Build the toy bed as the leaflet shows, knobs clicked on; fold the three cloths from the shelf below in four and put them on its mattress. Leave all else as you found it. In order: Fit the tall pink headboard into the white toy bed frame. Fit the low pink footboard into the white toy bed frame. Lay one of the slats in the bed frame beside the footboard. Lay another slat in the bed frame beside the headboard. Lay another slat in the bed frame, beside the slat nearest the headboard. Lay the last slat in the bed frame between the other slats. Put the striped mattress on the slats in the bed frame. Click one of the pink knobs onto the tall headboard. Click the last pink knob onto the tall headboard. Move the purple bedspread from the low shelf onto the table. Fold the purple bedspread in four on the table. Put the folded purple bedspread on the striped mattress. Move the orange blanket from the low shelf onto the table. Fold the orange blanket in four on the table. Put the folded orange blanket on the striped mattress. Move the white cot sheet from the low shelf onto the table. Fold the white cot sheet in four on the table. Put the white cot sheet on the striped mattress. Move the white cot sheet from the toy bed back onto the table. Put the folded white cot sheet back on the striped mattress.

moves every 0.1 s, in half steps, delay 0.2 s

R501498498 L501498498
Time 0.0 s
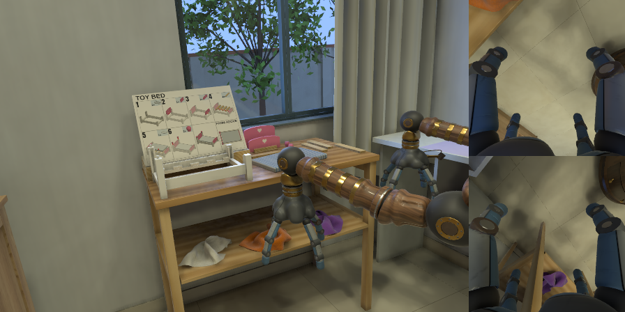C515 R662629549500600500413500451195t500390679i609500679m500609679r391500679e730573471 L533634471500600500587500549195t500610679i610500679m500390679r390500679e602578393

hold
Le482498491
Le473498483
Le473496483
Le474496486
L500498500e474496486
Le474494486
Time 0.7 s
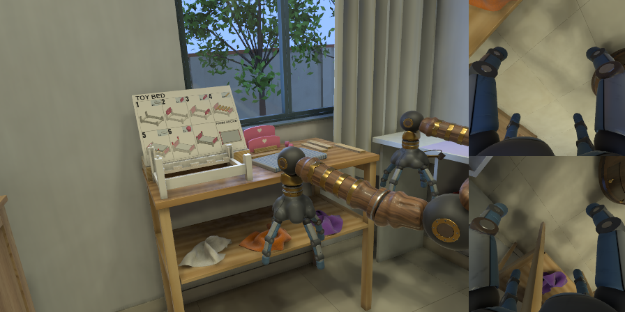C515 R662629549500600500413500451195t500390679i609500679m500609679r391500679e730573471 L533634471500600500587500549195t500610679i610500679m500390679r390500679e598578390

Le474492486
Le474492486
Le472492484
Le472492484
Le471492486
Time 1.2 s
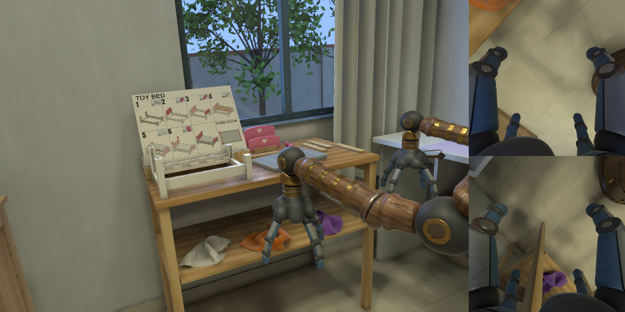C515 R662629549500600500413500451195t500390679i609500679m500609679r391500679e730573471 L533634471500600500587500549195t500610679i610500679m500390679r390500679e591577385

Le469490485
Le468486484
L503498499e466486486
Le466486486
Le466484486
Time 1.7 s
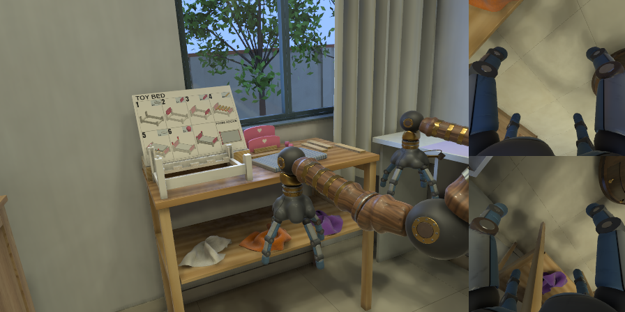C515 R662629549500600500413500451195t500390679i609500679m500609679r391500679e730573471 L533634471500600500587500549195t500610679i610500679m500390679r390500679e584575380

Le465480487
Le464478486
Le461478487
Le461476487
Le462474490
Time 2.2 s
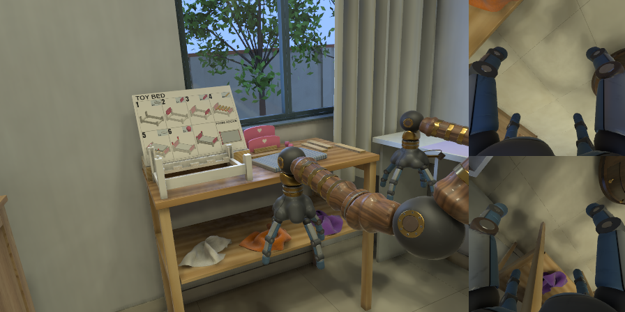C515 R662629549500600500413500451195t500390679i609500679m500609679r391500679e730573471 L533635471500600500587501549195t500610679i610500679m500390679r390500679e575571376

Le462472490
Le460470491
Le459468493
Le459466493
Le458462495
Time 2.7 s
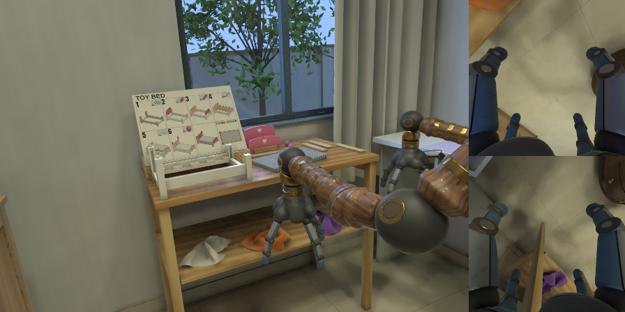C515 R662629549500600500413500451195t500390679i609500679m500609679r391500679e730573471 L533635471500600500587501549195t500610679i610500679m500390679r390500679e565564372

Le459460497
Le461458499
Le463458502
Le465456503
Le463454505
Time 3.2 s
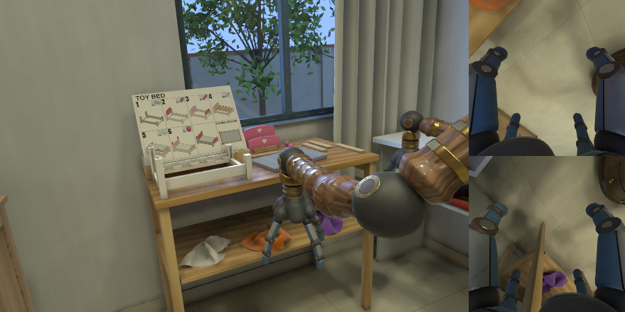C515 R662629549500600500413500451195t500390679i609500679m500609679r391500679e730573471 L533635471500600500587501549195t500610679i610500679m500390679r390500679e554554369

Le464450508
L503496499501502498500e470454509
R505494496 L505490496501506498500e481470504
R509490489 L509486494501510498500e491486499
R511486483 L513480491500514500500
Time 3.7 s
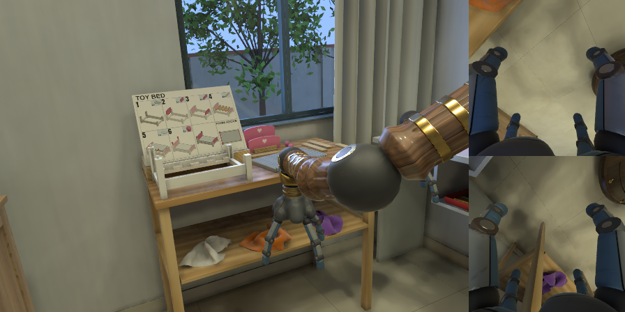C515 R662629549500600500413500451195t500390679i609500679m500609679r391500679e730573471 L533635471500600500588500548195t500610679i610500679m500390679r390500679e544542370

R513482480 L516474489500520500500
R519478474 L523468486500526500500
R521474471 L524462485500530500500
R522472469 L525460483500532500500
R522472469 L527462484498532499500e485476490
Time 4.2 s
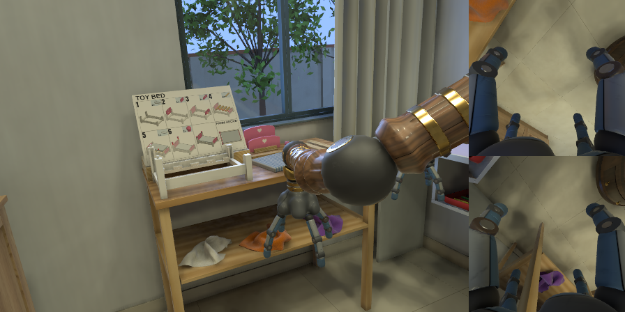C515 R665625544500600500413500451195t500390679i609500679m500609679r391500679e732575467 L536629468500600500594500533195t500610679i610500679m500390679r390500679e541538366

R522472469 L527462484498530499500e483474494
R518474471 L524462485498530499500e485476493
R517476477 L521468485498526499500e490482494
R514478483e516498505 L518474487498520499500e492484497
R511480486e540488526 L516476489498518499500e492486497
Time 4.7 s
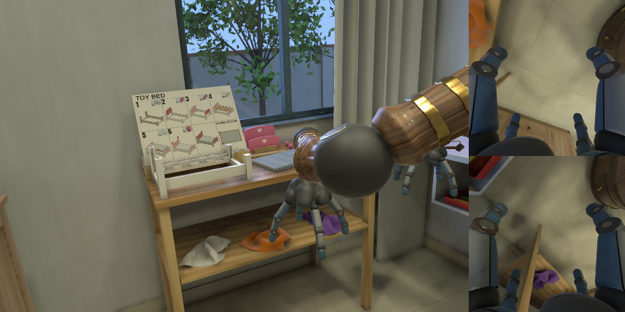C515 R670617536500600501413500451195t500390679i609500679m500609679r391500679e735579460 L543619464500600500600500503195t500610679i610500679m500390679r390500679e537532361

R514476483500504500500e564478541 L518472490500522500500e490482496
R520472477499510502500e574472545 L523466486500528500500
R522468476497512501500e570468547 L527462484500530500500
R521464475497514501500e561464546 L525460483498532499500
R520462477497514501500e556462543 L525462483498532499500
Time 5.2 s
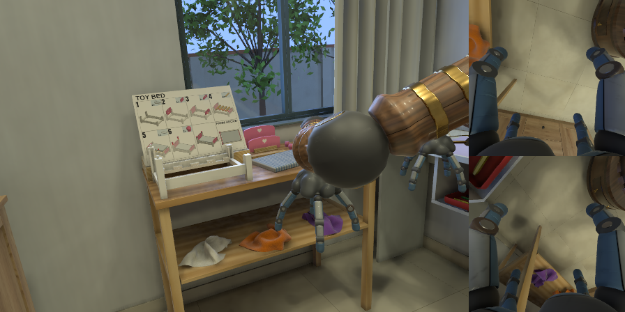C515 R674611531500600502411501454195t500390679i609500679m500609679r391500679e747577465 L548611461500600500598500481195t500610679i610500679m500390679r390500679e534527358

R518462479497514501500e550462541 L525462483498532499500
R517462480497514501500e543462540 L525462483500530500500
R517462480497514501500e540462538 L525462483500530500500
R518462479497514501500e538462534 L528462482498532499500
R518462479497516501500e534464532 L527462484498532499500
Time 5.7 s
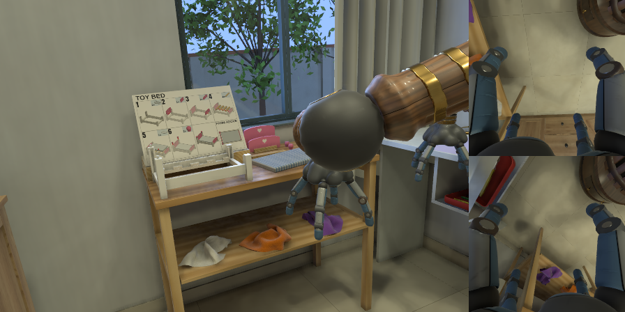C515 R678601525500600502406501467195t500390679i609500679m500609679r391500679e763568475 L555601456499600500588501452195t500610679i610500679m500390679r390500679e530519355

R517460480497516501500e531464529 L525460483501532498500
R517460480497514501500e529464528 L525460483499532497500
R517460477497514501500e529464526 L525462483498530499500
R517462477497514501500e527464524 L527464484500530500500
R516462479497514501500e525464523 L525462483500532500500
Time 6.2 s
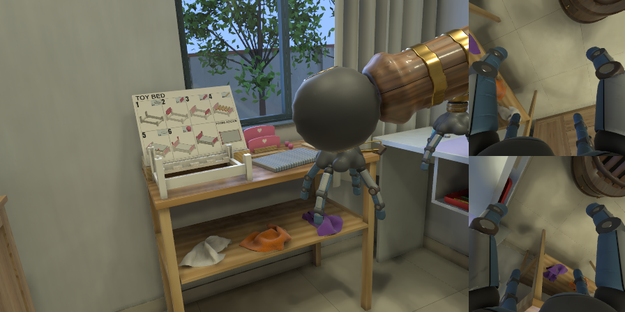C515 R683591519500600501402501481195t500390679i609500679m500609679r391500679e773558482 L562590452500600501568500427195t500610679i610500679m500390679r390500679e528512353

R517460480497514501500e524464522 L526462481498532499500
R517460480497514501500e522464521 L525462483498532499500
R516460479500514500500e521462523 L525462483500530500500
R516462479500514500500e523458524 L525462483500530500500
R517462477497514501500e525456523 L525462483500532500500
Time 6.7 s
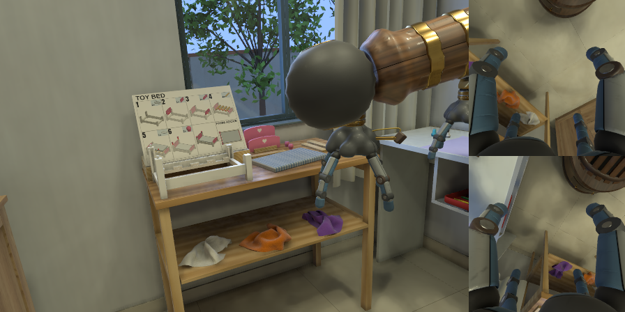C515 R688581513500600500400500494195t500390679i609500679m500609679r391500679e781549487 L569580447500600500543500410195t500610679i610500679m500390679r390500679e526504352

R518460479497516501500e524452522 L527462484498532499500
R501500498500500500500 L498504503500494500500
hold
hold
hold
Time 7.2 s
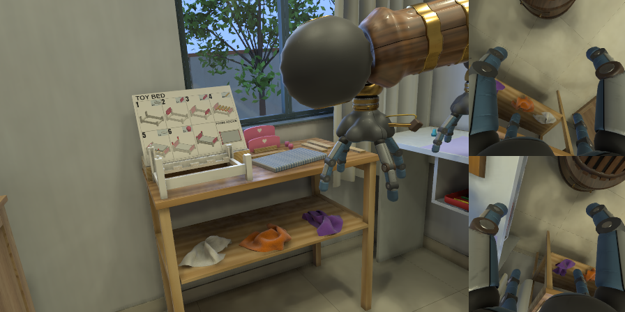C515 R689575510500600501400500501195t500390679i609500679m500609679r391500679e784544490 L573574444500600501525501403195t500610679i610500679m500390679r390500679e525499352

hold
R503498499
R503490499e499490502 L501490498e500492504
R503476499e499476502 L501476498e500476504
R501460498e499462502 L501460498e500464504
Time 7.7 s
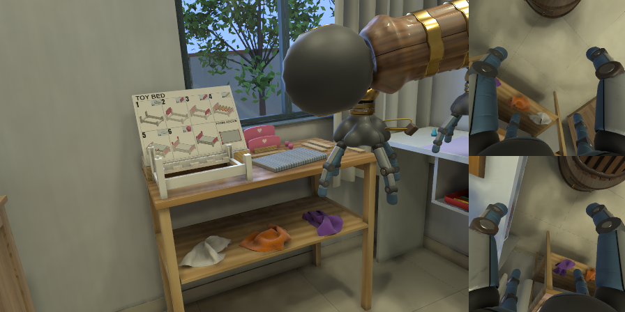C515 R689576510500600501400500501195t500390679i609500679m500609679r391500679e784544490 L572575445500600501528501404195t500610679i610500679m500390679r390500679e525500352

R501450498e495456504 L501450498e500458504
R501448498e497454505 L501448498e500456504
R501454498e498456503 L503454499e500458504
R500456500e499458502 L501456498e500458504
R501458498e499460502 L501458498e500460504
